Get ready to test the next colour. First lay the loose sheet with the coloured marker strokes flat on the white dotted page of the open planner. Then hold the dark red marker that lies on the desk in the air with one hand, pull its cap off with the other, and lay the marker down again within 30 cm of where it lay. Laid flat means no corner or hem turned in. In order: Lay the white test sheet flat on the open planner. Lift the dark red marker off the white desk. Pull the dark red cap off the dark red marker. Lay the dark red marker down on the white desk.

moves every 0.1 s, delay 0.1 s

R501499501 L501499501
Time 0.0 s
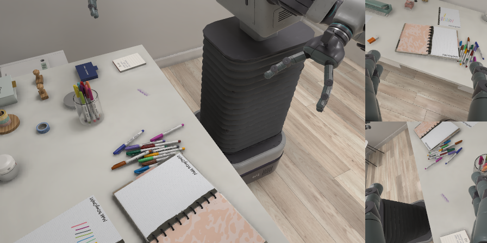C547 R441610485544561434411540478126t500425646i512574647m488574647e448628598 L565622391438558447432494573126t500575645i512426647m488426647e661637474

R500501501 L500501501e499504498
R500508501e498511497 L500506501e495512496
R499516500e496522495 L500513500e491522497
R499522500500500499500e494530495 L499520500500500499500e486534496
R499525500e493532496 L499524500e478547494
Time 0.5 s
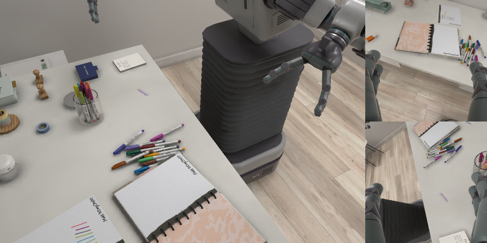C547 R440616485544561434411540478126t500425646i512574647m488574647e447633597 L564627391439559447432495573126t500575645i512426647m488426647e659643474

R500527501e493533498 L500526501e476550497
R501524501500500500500e493532497 L501525501500500500500e480542499
R501520502e492529496 L501521501e487531499
R501519501e491527496 L501519501e490525499
R501518501e491527496 L501518501e492524500
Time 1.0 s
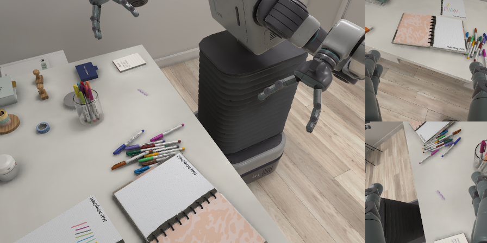C547 R440630485544561434411541478126t500425646i512574647m488574647e443650596 L564641391439559447432495573126t500575645i512426647m488426647e648666474

R501518501e490528496 L501519501e491524500
R501519501e490528496 L501519501e491524500
R501519501e490528496 L501519501e491525500
R501517502e489527496 L501517501e491524499
R502516502e489526496 L502517502e491525499
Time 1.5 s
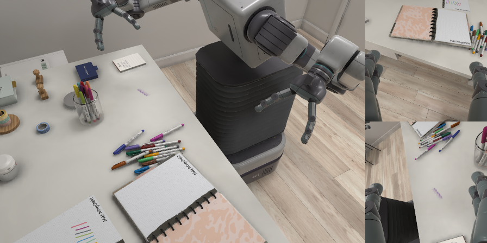C547 R440641485544561434411541478126t500425646i512574647m488574647e438665594 L564652391439559447432495573126t500575645i512426647m488426647e643680476

R503514502e488525495 L502516502e491524499
R502507502e487521493 L502510501500500501500e494521495
R503501502499500501500e490512495 L503504501500500501500e496514495
R503497501 L502499502
hold
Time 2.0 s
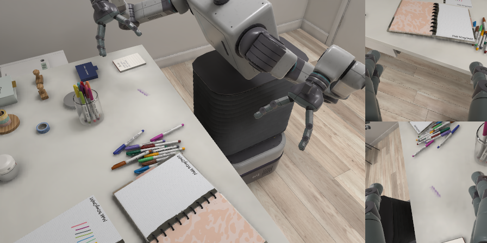C547 R440647485544561433411540478126t500425646i512574647m488574647e432677592 L564658391439559447432494573126t500575645i512426647m488426647e639692475

hold
L500501500
Lt500499500i500501500m500501500
L495500498499500502500t500494500i500506500m500506500
L488499495499500504500t500488500i500512500m500512500
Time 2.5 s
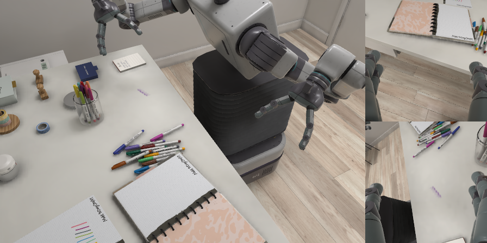C547 R441646485544560433411540478126t500425646i512574647m488574647e432677592 L564658391438558447432494573126t500574646i512427647m488427647e639691475

L477500491499500505500t500488500i500512500m500512500
L468501487499499507500t500490500i500511500m500511500
L461501483498499509500t500493500i500511500m500511500
L454501480498499511500t500495500i500511500m500511500
L452501479498499512500t500495500i500511500m500511500
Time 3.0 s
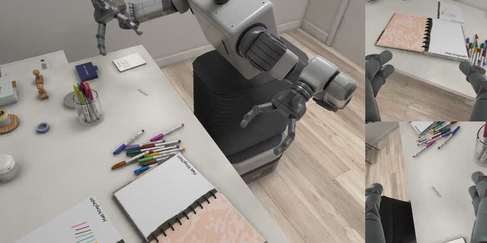C547 R441646485544560433411540478126t500425646i512574647m488574647e432677592 L548658383432549445432487573096t500558646i512445647m488445647e638693466

L451501479498499512500t500494500i500511500m500511500
L450501479498499512500t500493500i500511500m500511500
L451501479497499512500t500492500i500512500m500512500
L450501479497499512500t500491500i500512500m500512500
L450501479498499512500t500491500i500512500m500512500
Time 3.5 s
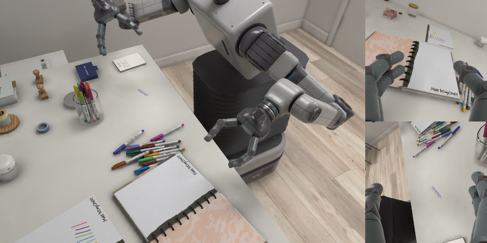C547 R441646485544560433411540478126t500425646i512574647m488574647e432677592 L520659371424531443436475572070t500549646i512462647m488462647e634694444

L450500479498500512500t500491500i500512500m500512500
L450500479498500512500t500491500i500513500m500513500
L449501478498499513500t500489500i500512500m500512500
L450501479498499512500t500488500i500506500m500506500
L449501479498499511500t500487500i500504500m500504500
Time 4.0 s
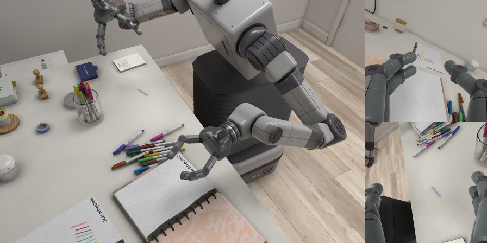C547 R441646485544561433411540478126t500425646i512574647m488574647e432677592 L492660359420511442442463573038t500534646i512479647m488479647e620696423

L450501480498499508500t500487499
L449502481500500503500t500495498i500505498m500505498
L448502483501501497500t500488495i500512496m500512496
L456502488502502490500t500499500i500501500m500501500
L468501493504502484500t500493499i500503499m500503499
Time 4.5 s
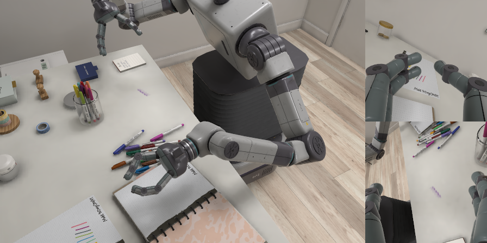C547 R441646485544561433411540478126t500425646i512574647m488574647e432677592 L464662349419507442444461573013t500518643i512488645m488488645e598697406

L479501498504502481500t500503503i500494502m500494502
L486500500504503481500t500501501
L491501502504503481500
L494501503504502481500
L495500504504502481500
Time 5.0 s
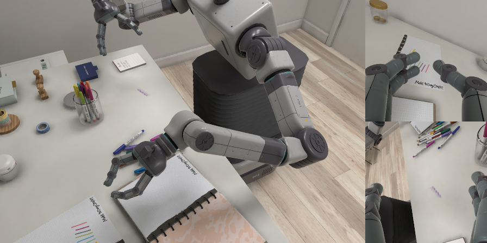C547 R441646485544560433411540478126t500425646i512574647m488574647e432677593 L454664348424538447436476573019t500519645i512483647m488483647e587677390

R500499502 L494500505505503481500
L494501505505503481500
L493502505504503481500
L492503504504502481500
L492504503504502482500
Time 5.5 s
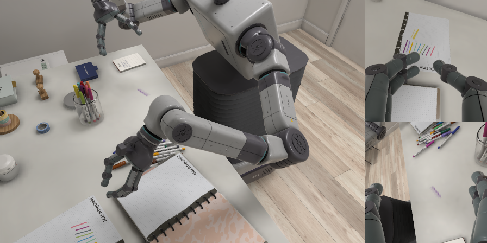C547 R441646485544560433411540478126t500425646i512574647m488574647e432677593 L451667350441567454434493575019t500519645i512482647m488482647e571672385

L491506501503502483500
R501498501 L490510499503502485500
L490513496502501490500
L491515494
L494511495
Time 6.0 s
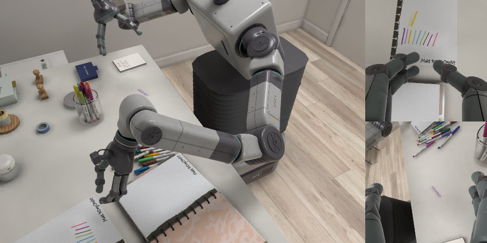C547 R441646485544560433411540478126t500425646i512574647m488574647e432677593 L446674348459582460437506577019t500519645i512482647m488482647e553669386

hold
hold
hold
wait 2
L501497501
L501496502
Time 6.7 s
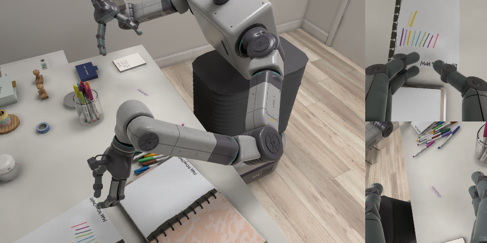C547 R441646485544560433411540478126t500425646i512574647m488574647e432677593 L444676347459582460436506577019t500519645i512482647m488482647e552670386

hold
hold
L501498501
hold
L500500500501500498500
L500502499503500496500
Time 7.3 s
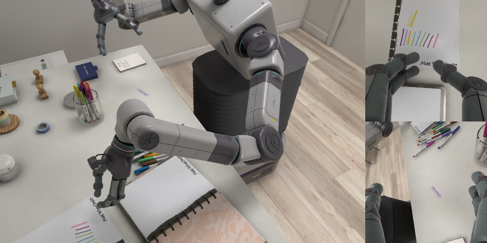C547 R441646485544560433411540478126t500425646i512574647m488574647e432677593 L444676348459582460436506577019t500519645i512482647m488482647e552669386

L499504498506500494500
L498506497508500492500
L497507496510500490500
L497509495511500489500
L497510495511500488500
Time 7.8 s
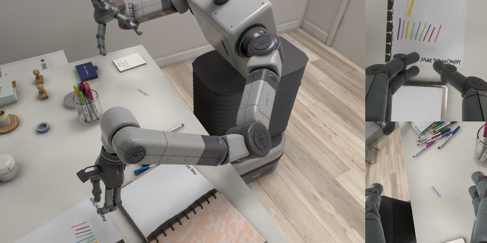C547 R441646485544560433411540478126t500425646i512574647m488574647e432677593 L443680346472592473437504578019t500519645i512482647m488482647e543666387

L497510495511500487500
L497509495511500488500
L497510495510500489500
L498512496509500490500e466466515
L499514497508500491500e465461519
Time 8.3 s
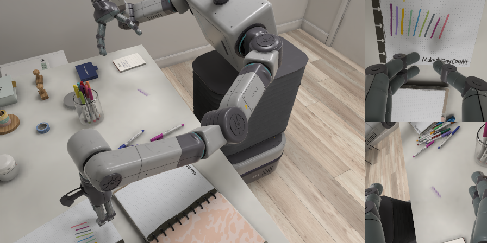C547 R441646485544560433411540478126t500425646i512574647m488574647e432676593 L442687343493600494438501579019t500519645i512482647m488482647e526655392

L501512498505500495500
L502510501
L503507502
hold
hold
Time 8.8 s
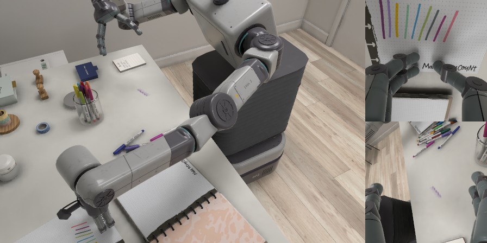C547 R441646485544560433411540478126t500425646i512574647m488574647e431677593 L441693342500600500438500579019t500519645i512482647m488482647e518647397

hold
hold
hold
L503499504
hold
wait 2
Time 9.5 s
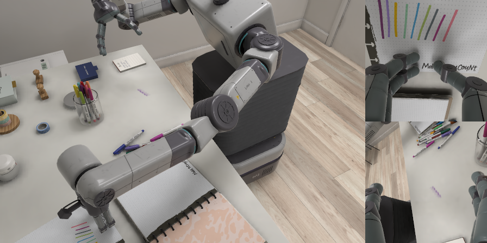C547 R441646485544560433411540478126t500425646i512574647m488574647e432677593 L442693342500600500438500579019t500519645i512482647m488483647e519648396

Lm500499500
L502500502
L502501502
L502502503
Li500499500
L502502502
Lt500500501m500499501
hold
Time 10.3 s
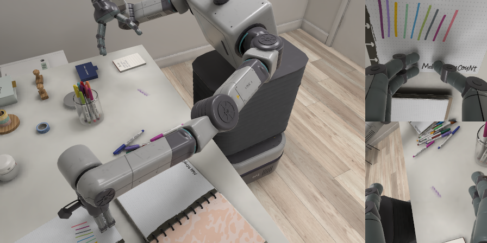C547 R441646485544560433411540478126t500425646i512574647m488574647e432677593 L441693342500600500438500579019t500519645i512482646m488482646e519648396

hold
Lt500501501m500499501
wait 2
Lt500495500i500504500m500505500
hold
Lt500494500i500505500m500505500
Lt500494500i500505500m500506500
Lt500494500i500504500
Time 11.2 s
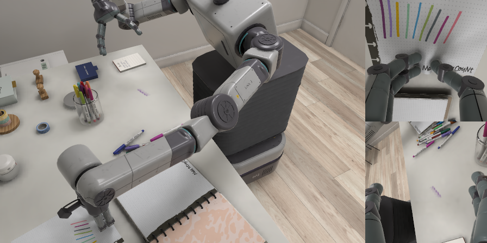C547 R441646485544560433411540478126t500425646i512574647m488574647e432677593 L441693342500600500438500579011t500514646i512486646m488485647e519648396

Lt500494499i500505500m500506499
L503502501t500494499i500505500m500506499
Lt500494500m500506500
Li500505500
Lt500500499i500506500m500505500
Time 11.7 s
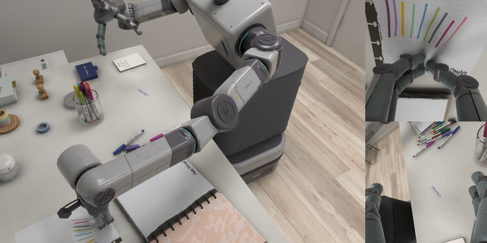C547 R441646485544560433411540478126t500425646i512574647m488574647e432677592 L441693342499600500438499579000t500508646i512491647m488491647e519648396

L503503501m500507499
Lt500500499i500507499m500507499
Lt500498499i500502499m500502499
Lt500493498i500504498m500503498
L502502502t500488496i500507497m500506497
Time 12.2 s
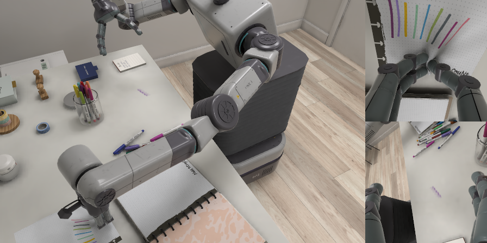C547 R441646485544560433411540478126t500425646i512574647m488574647e432677592 L442693342499600500438500579000t500511646i512495647m488495647e519648396

Lt500487494i500509496m500509496
L503502502
hold
hold
L502502502
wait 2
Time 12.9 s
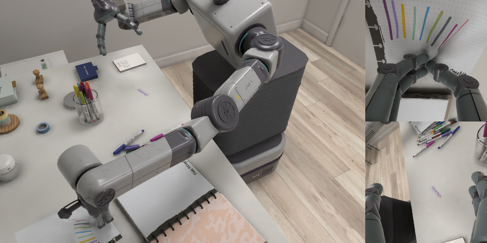C547 R441646485544560433411540478126t500425646i512574647m488574647e432677593 L441693342500600500438500579000t500508645i512496646m488496646e519648396

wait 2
L502492502497500503500
L503484502494500507500
L507475503491500511500
L510468507490500513500
L516466511490500513500
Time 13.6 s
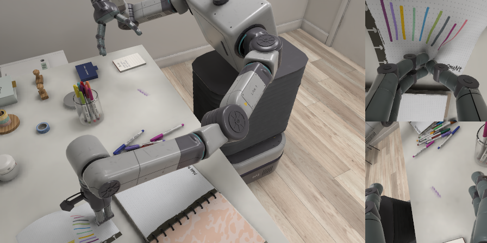C547 R441646485544560433411540478126t500425646i512574647m488574647e431677592 L442688342490599492438501579000t500508645i512496646m488497646e529654391

L522468515491500512500
L531475520494500509500
L537483523496500506500
L542490525
L544495526500500501500
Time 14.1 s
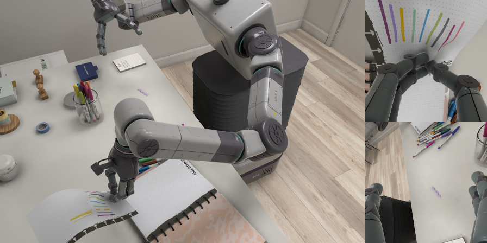C547 R441646485544560433411540478126t500425646i512574647m488574647e432677593 L455673350471593476438501578000t500508645i512496646m488497646e555660383

L545497527e543499499
L546497527
L546498526
L546498526502500498500
L543502524504500496500
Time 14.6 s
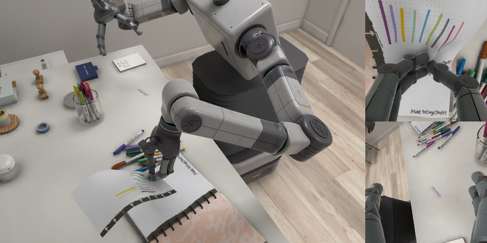C547 R441646485544560433411540478126t500425646i512574647m488574647e431677592 L479672364470592475438501578000t500508645i512496646m488497646e584655383

L538506522506499494500
L531511517509499490500
L524516512511500487500
L517520508511500486500
L512519506510500487500
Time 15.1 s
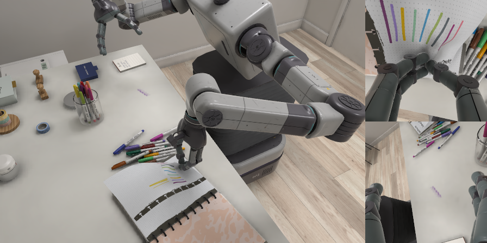C547 R441646485544560433411540478126t500425646i512574647m488574647e431677592 L498677375484598487438501578000t500508645i512496646m488497646e599642387

L509518505509500490500
L506516504506500493500
L504513503502500496500
L502511502
L501505500
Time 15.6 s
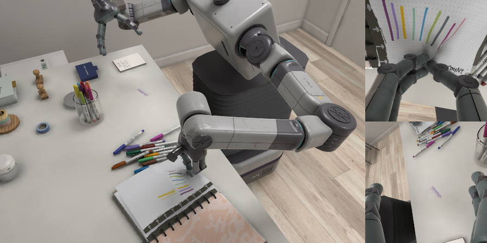C547 R441646485544560433411540478126t500425646i512574647m488574647e431677592 L502687378500600500438500578000t500508645i512496646m488497646e594649385

hold
hold
L501500501500500500500
hold
Lt500491496i500507497m500505497
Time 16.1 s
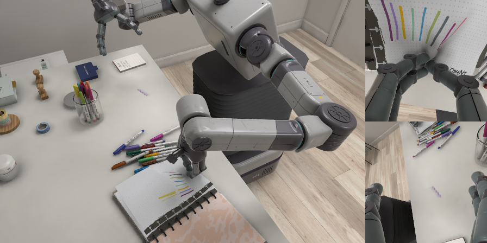C547 R441646485544560433411540478126t500425646i512574647m488574647e431677592 L502689378500600500438500578000t500508645i512496646m488497646e594649386

Lt500499498i500498499m500497499
Lt500511500i500486500m500485500
Lt500517501i500481501m500480501
Lt500518501i500480501m500482501
Lt500516501i500483501m500486501
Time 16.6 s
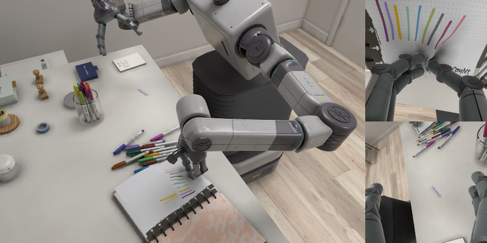C547 R441646485544560433411540478126t500425646i512574647m488574647e431677592 L502689378500600500438500578010t500514644i512488646m488487645e594649386

Lt500512501i500487500m500489501
Li500490501m500492501
Lt500501500i500499500m500498500
Lt500494499i500506500m500505500
Lt500489498i500510499m500509499
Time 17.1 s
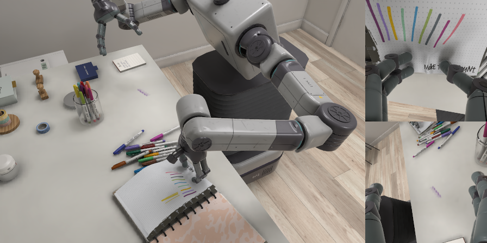C547 R441646485544560433411540478126t500425646i512574647m488574647e431677592 L502689378500600500438500578038t500529645i512472646m488474646e594649386

Lt500488497i500511498m500509498
Lt500492498
Lt500497500i500505500m500503500
Lt500501501i500501501
Lm500499501
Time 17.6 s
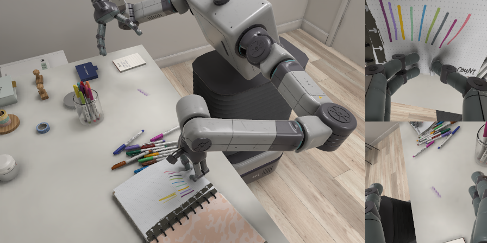C547 R441646485544560433411540478126t500425646i512574647m488574647e431677592 L502689378501600500438501578016t500516643i512483645m488484644e594649386

R501495502 L501495501t500502501
R502488502500500501500e504487501 L501487501500500501500t500502501i500499501m500499501e496499500
R503478502e508474504 L502478501t500502501e497492502
R504470503499500501500e511467505 L503471502499500501500t500506502i500494501m500494501e496488502
R502472503e510469503 L503471502m500493501e492491502
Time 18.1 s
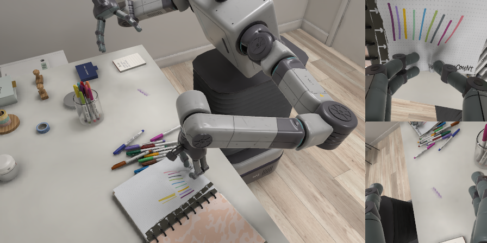C547 R441641485543561433411539478126t500425646i512574647m488574647e432671593 L502684377500600500438500578019t500519644i512482646m488483646e595646386

R499508501e504503502 L500507501t500505501e496504500
Re493525495 L499521500m500497500e496517497
L498514501501500499500
R500491500 Li500499500
R506489504
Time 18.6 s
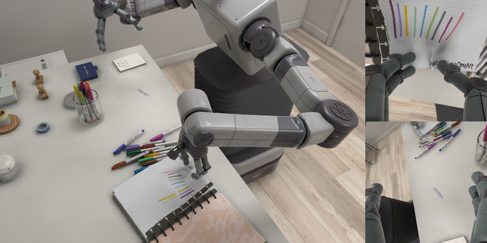C547 R441642485544561434411540478126t500425646i512574647m488574647e433671593 L502684377500600500438500578031t500525646i512477647m488476647e594647386

R506495505 L506495503
R502492502500500501500e503492501 L503491502e496501500
R500483501e506479502 L500483501500500501500e495495501
R501472502e509470502 L500473501e495489502
R503469503e510469501 L502470502e493488502
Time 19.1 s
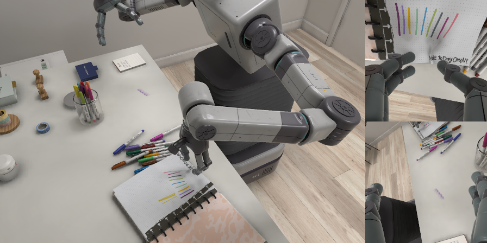C547 R442635486543561433410538478126t500425646i512574647m488574647e434665594 L503678378498600499438499578032t500525646i512476647m488476646e595643387

R502474502e510471501 L502473502499500500500e492488503
R499479501500500500500e510474502 L500478501e493487503
R498482500e510476502 L499482500e494485503
R499481500e510476501 L499481501e495484503
R500482501e510477500 L501481501500500500500e495483504
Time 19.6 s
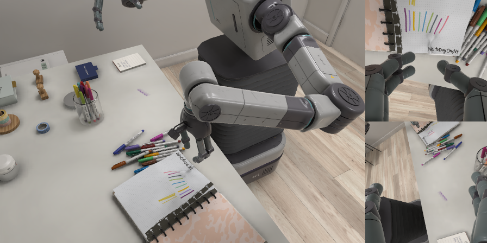C547 R443621486543561433410538477126t500425646i512574647m488574647e439648595 L503664378498600499438500578032t500525646i512476647m488476646e594633388

R499484501e511478500 L501483501e495483504
R498491501500500499500e511482501 L500489501500500499500e496483504
R498498500e507492499 L499497501
hold
L500501501
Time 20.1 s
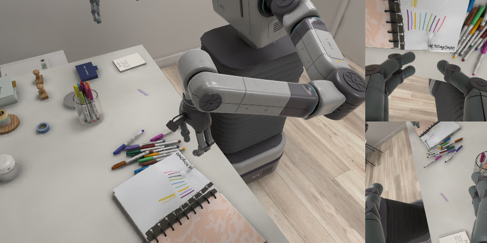C547 R442615486543561433411539477126t500425646i512574647m488574647e445638596 L503658378499600499438500578032t500525646i512476647m488476646e594624390

hold
hold
R503497502499498502500t500503500i500497500m500497500 L501497504t500497500i500503500m500503500
R502499501498496505500t500509500i500491500m500491500 L499499505499501501500t500496499i500503499m500502500
R502501499498494507500t500512500i500488500m500488500 L498500506498502502500t500498500i500502500
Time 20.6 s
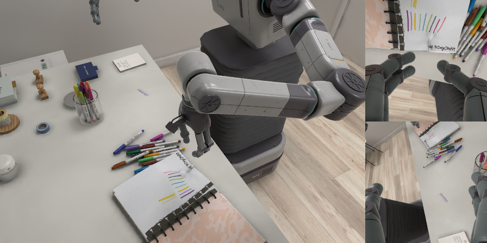C547 R442616485543561433411538476126t500426646i512573647m488573647e444639596 L503659378499600499438500578031t500525646i512476647m488476646e594625390

R502502498497492509500t500511500i500489500m500489500 L498500507498502503500t500497499i500502499m500502499
R502502497496491510500t500508499i500489499m500489499 L498500509498502503500t500494498i500504499m500504499
R503503497495489512500t500506500i500489500m500489500 L497501510497503503500t500500501i500501500m500501500
R503503497494488513500t500505500i500489500m500489500 L496501511496503503500t500502501i500499501
R503503497495488513500t500506500i500488500m500488500 L495502512497503503500
